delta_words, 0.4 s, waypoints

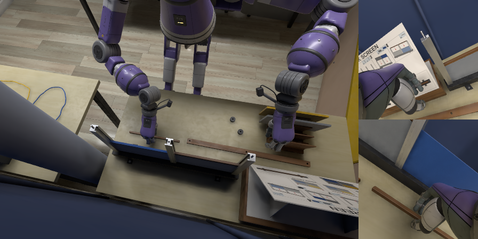R -155 892 325, 0 100 0, -22 0 -98, 20, tips 15 29 124, 23 64 125, 6 64 125, -10 40 66. L 295 694 235, 0 100 0, -1 0 100, 19, tips 15 -30 124, 24 -64 126, 6 -64 125, -10 -40 66. Base. Camera 1657, -4 91 42, 100 4 0

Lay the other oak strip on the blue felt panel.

R down 1 away 1 close 10t500506500i500495500m500495500r500500500 L right 0 open 1t500500500i500500500m500500500r500500499 B500500500
